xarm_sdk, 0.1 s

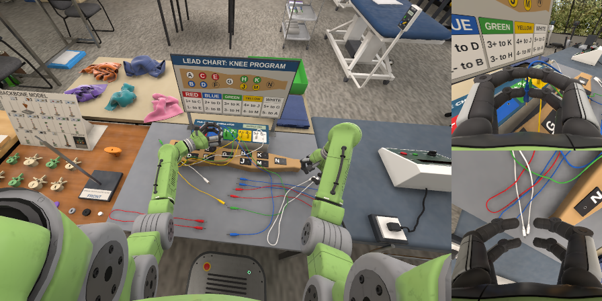R 492 -311 871, 0 0 -100, 79 62 0, 20, tips 19 -18 131, 18 18 130, -18 18 130, -18 -17 130. L 655 95 920, 69 -72 -8, -72 -70 4, 0, tips 18 7 131, 18 -4 130, -18 -9 129, -18 10 129. Base. Camera 105 8 1544, 57 6 -82, 11 -99 0
right.set_servo_cartesian([492.4, -310.9, 871.2, -180.0, -0.1, 128.0])
right.set_gripper_position(132)
right.move_thumb(18.8, -18.0, 130.6)
right.move_index(18.4, 17.6, 130.3)
right.move_middle(-18.4, 17.8, 130.3)
right.move_ring(-18.4, -17.2, 130.2)
left.set_servo_cartesian([655.3, 94.6, 920.3, 155.6, -85.1, -21.6])
left.set_gripper_position(0)
left.move_thumb(18.2, 7.1, 131.0)
left.move_index(18.4, -4.0, 130.1)
left.move_middle(-18.4, -9.2, 129.2)
left.move_ring(-18.4, 10.0, 128.9)
base.move(0.0, 0.0, 0.0)

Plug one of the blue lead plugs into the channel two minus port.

right.set_servo_cartesian([492.3, -311.2, 871.0, -180.0, -0.1, 128.0])
right.set_gripper_position(130)
right.move_thumb(18.8, -18.1, 130.6)
right.move_index(18.4, 17.2, 130.0)
right.move_ring(-18.4, -17.2, 130.3)
left.set_servo_cartesian([690.4, 106.1, 907.1, 144.4, -89.5, -5.3])
left.move_thumb(18.3, -12.8, 114.9)
left.move_index(18.4, 22.6, 106.9)
left.move_middle(-18.4, 16.6, 109.9)
left.move_ring(-18.4, -14.9, 109.6)
base.move(-0.1, 0.0, 0.0)
